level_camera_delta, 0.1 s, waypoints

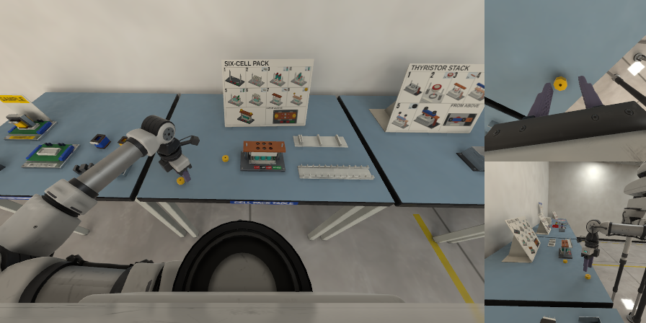R -224 530 338, 0 100 0, 76 0 -65, 48. Base. Head 0 53. Camera 1408, 0 80 60, 100 0 0

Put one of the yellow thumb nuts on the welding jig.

R480507493500494500500 B500500500 E500499
